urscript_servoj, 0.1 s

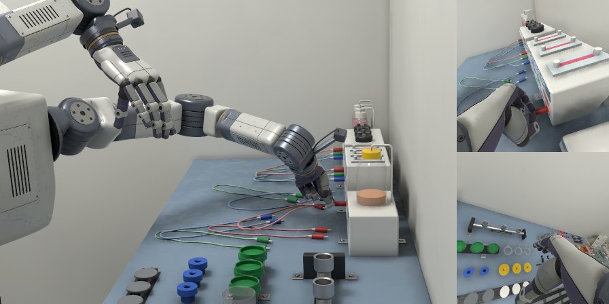R joints 124 8 -79 95 -92 101 -93, 441 75 346, 0 0 -100, 100 0 0, 96, tips 15 -12 123, 21 106 124, 4 106 125, -13 107 122, -28 104 102. L joints 39 83 -45 94 45 -97 144, 444 661 32, 34 21 -92, 60 -80 4, 0, tips 17 -37 106, 19 -53 108, 6 -45 63, -10 -43 57, -22 -41 51. Torso joints 625. Base. Camera 1346 -791 614, -62 74 -25, 78 63 -5
servoj([2.1717, 0.1349, -1.3772, 1.6623, -1.5979, 1.7612, -1.6215]) # right
rq_move(0) # right
set_thumb([0.015, -0.012, 0.123]) # right
set_index([0.021, 0.106, 0.124]) # right
set_middle([0.004, 0.106, 0.125]) # right
set_ring([-0.013, 0.107, 0.122]) # right
set_little([-0.028, 0.104, 0.102]) # right
servoj([0.6789, 1.4442, -0.7867, 1.6390, 0.7885, -1.6954, 2.5094]) # left
rq_move(255) # left
set_thumb([0.017, -0.037, 0.106]) # left
set_index([0.019, -0.053, 0.108]) # left
set_middle([0.006, -0.045, 0.063]) # left
set_ring([-0.010, -0.043, 0.057]) # left
set_little([-0.022, -0.041, 0.051]) # left
set_torso([0.625])
set_base([0.000, 0.000, 0.0000])

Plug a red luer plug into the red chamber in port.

servoj([2.1675, 0.1299, -1.3817, 1.6513, -1.6016, 1.7576, -1.6285]) # right
servoj([0.6868, 1.4291, -0.7817, 1.6158, 0.7754, -1.6888, 2.4946]) # left
set_thumb([0.018, -0.043, 0.103]) # left
set_index([0.020, -0.047, 0.105]) # left
set_ring([-0.010, -0.042, 0.057]) # left
set_little([-0.021, -0.041, 0.051]) # left
set_base([0.000, 0.000, -0.0006])
